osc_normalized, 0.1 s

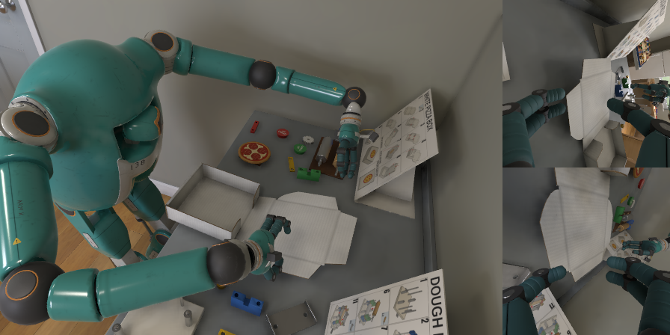R 599 -100 147, 26 75 -60, -23 65 72, 54, tips 0 -36 134, 12 35 135, -12 35 135. L 681 210 147, 19 -77 -61, -27 -64 72, 57, tips 0 37 135, 12 -36 137, -12 -36 136. Base. Camera 669 -550 798, -25 69 -68, 91 40 7

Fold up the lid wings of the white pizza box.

[0.000, 0.000, 0.000, 0.000, 0.000, 0.000, 0.15, 0.000, 0.000, 0.000, 0.000, 0.000, 0.000, 0.000, 0.000, 0.000, 0.000, 0.000, 0.000, 0.000, 0.000, 0.000, 0.09, 0.000, 0.000, 0.000, 0.000, 0.000, 0.000, 0.000, 0.000, 0.000, 0.039, 0.013, -0.003]
